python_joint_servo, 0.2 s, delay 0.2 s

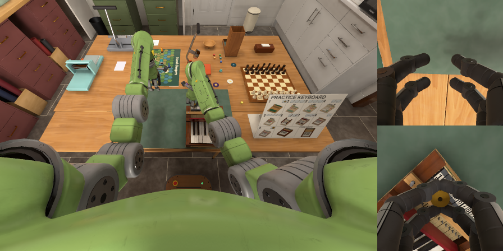R joints -19 15 56 31 135 126 -167, 578 -31 919, 1 0 -100, 78 -63 1, 0, tips 19 -5 146, 18 6 146, -18 7 145, -18 -5 146. L joints 0 33 50 22 49 -133 50, 650 198 999, 0 1 -100, -100 0 0, 27, tips 18 22 147, 18 -21 147, -18 -21 147, -18 22 147. Torso joints 743. Base. Head 0 63. Camera 97 1 1570, 45 0 -89, 0 -100 0
right.servo_j([-0.326, 0.257, 0.979, 0.539, 2.359, 2.195, -2.913])
right.gripper.move(0.000)
right.move_thumb(0.019, -0.005, 0.146)
right.move_index(0.018, 0.006, 0.146)
right.move_middle(-0.018, 0.007, 0.145)
right.move_ring(-0.018, -0.005, 0.146)
left.servo_j([-0.002, 0.583, 0.874, 0.382, 0.853, -2.327, 0.865])
left.gripper.move(0.027)
left.move_thumb(0.018, 0.022, 0.147)
left.move_index(0.018, -0.021, 0.147)
left.move_middle(-0.018, -0.021, 0.147)
left.move_ring(-0.018, 0.022, 0.147)
torso.move(0.743)
base.move(0.000, 0.000, 0.000)
head.move(0.000, 1.101)

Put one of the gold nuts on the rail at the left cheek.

right.servo_j([-0.391, 0.156, 1.319, 0.175, 2.466, 2.020, -3.032])
right.move_thumb(0.018, 0.003, 0.143)
right.move_index(0.018, -0.006, 0.140)
right.move_middle(-0.018, -0.004, 0.140)
right.move_ring(-0.018, 0.006, 0.140)
left.servo_j([-0.002, 0.580, 0.877, 0.384, 0.853, -2.327, 0.865])
left.move_ring(-0.018, 0.023, 0.146)
head.move(0.000, 1.098)
